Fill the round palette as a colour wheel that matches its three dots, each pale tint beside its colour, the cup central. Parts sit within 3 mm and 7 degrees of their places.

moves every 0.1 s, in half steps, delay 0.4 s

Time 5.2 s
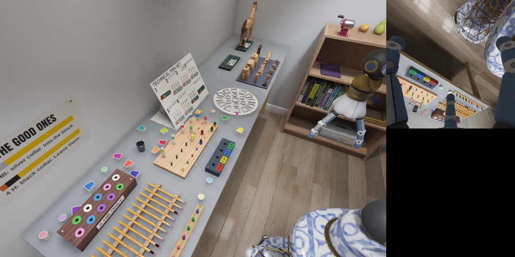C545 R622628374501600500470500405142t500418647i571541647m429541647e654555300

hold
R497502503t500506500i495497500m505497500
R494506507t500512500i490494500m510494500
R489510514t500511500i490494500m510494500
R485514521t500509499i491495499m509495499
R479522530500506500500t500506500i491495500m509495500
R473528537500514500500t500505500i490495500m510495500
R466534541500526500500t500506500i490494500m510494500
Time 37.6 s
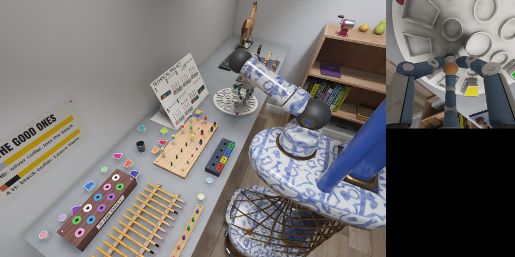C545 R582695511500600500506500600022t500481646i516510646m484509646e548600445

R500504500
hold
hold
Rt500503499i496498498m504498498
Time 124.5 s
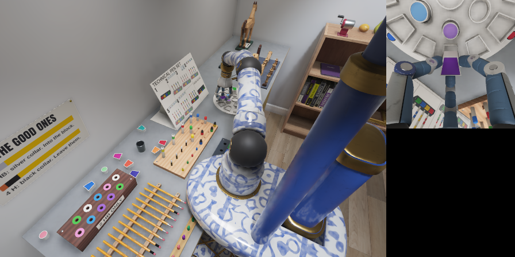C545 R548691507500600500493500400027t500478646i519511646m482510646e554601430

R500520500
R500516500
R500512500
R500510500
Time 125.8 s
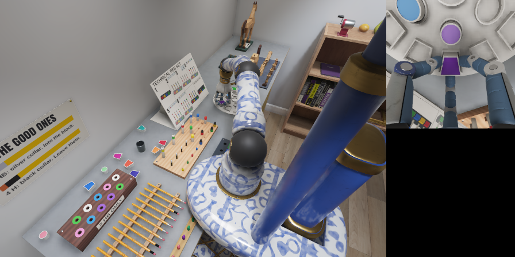C545 R547699507500600500495500400027t500478646i519511646m482510646e554606432

Rt500498500i502501500m498501500
Ri502501500
Rt500499500i501501500m498502500
Rt500499500
hold
R500492500m499501500
R500480500
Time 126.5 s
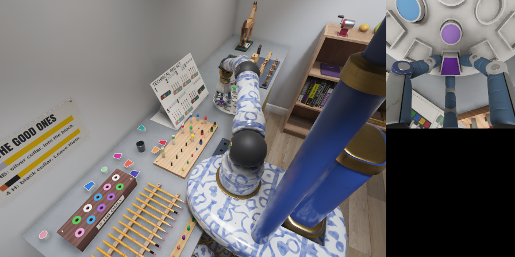C545 R547699507500600500495500400034t500474647i522512646m479512647e554606432

R498464489i501501500
R498448473
R497436450
R498432423
R497432407
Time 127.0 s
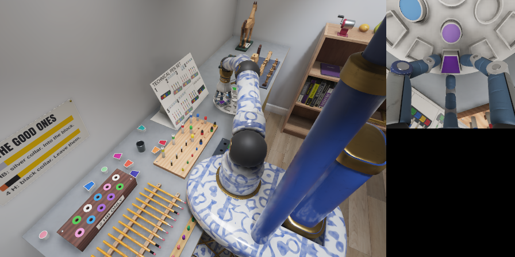C545 R547697507500600500495500400036t500474647i522513646m477513647e554605431

R497434401
R498442403
R497452409
R497466427
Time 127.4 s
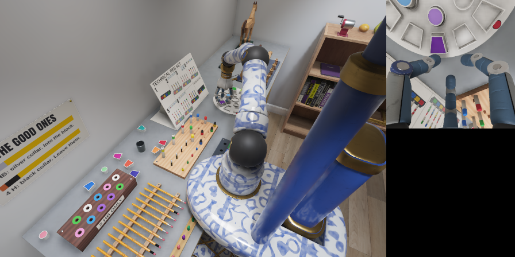C545 R547685497500600501495501400037t500474647i523514646m477513647e557585424

R499482454
R501488480
R499484494
R499484498
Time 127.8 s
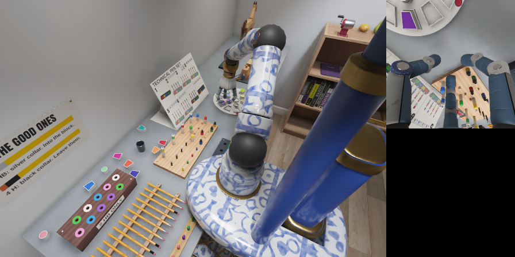C545 R546672476500600502495502400037t500474647i523514646m477513647e559564408

hold
hold
hold
hold
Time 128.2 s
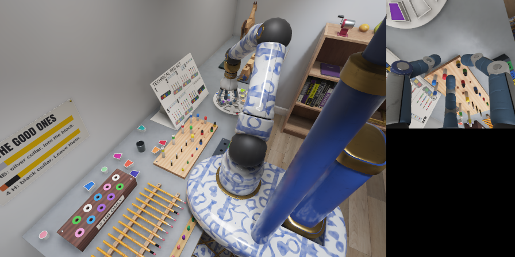C545 R546668469500600501495501400037t500474647i523514646m477513647e559559403

B500500501
B502502508
B504505521
B507508535
B510511548
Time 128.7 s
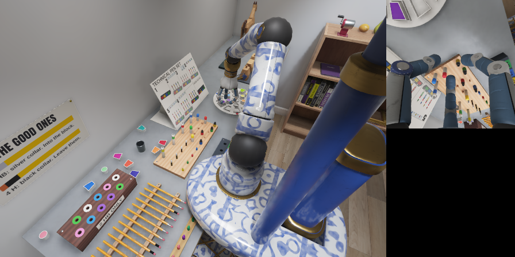C545 R546667469500600500495500400037t500474647i523514646m477513647e559559403

B512514559
B513516567
B513517570
B513517571
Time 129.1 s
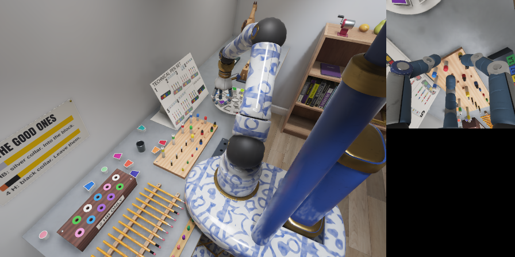C545 R536667468500600500501500400037t500474647i523514646m477513647e553559402

B513516569
B512515563
B510513554
B508510542
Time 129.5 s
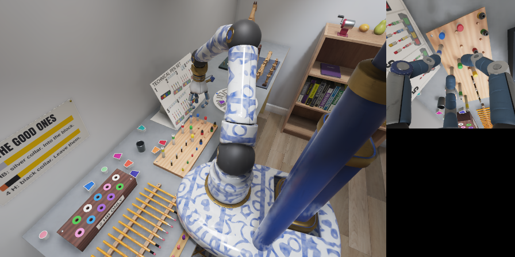C545 R504667458500600500520500402037t500474647i523514646m477513647e533559397

B506507529
B503503513
hold
hold
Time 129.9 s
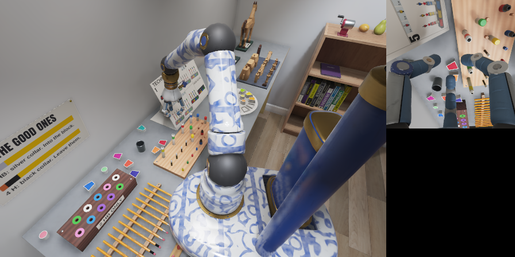C545 R475667442500600500539500408037t500474647i523514646m477513647e515559388

hold
hold
R489502485
R474504469
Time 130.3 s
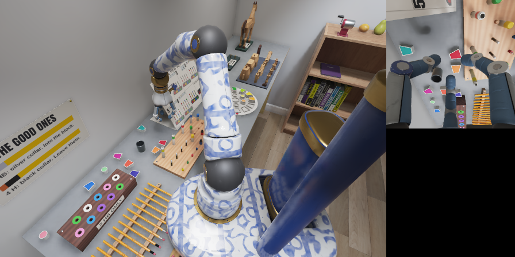C545 R467667437500600500544500410037t500474647i523514646m477513647e511559385

R455508446500504500500
R441512426500508500500
R427514409500514500500
R417516398500522500500
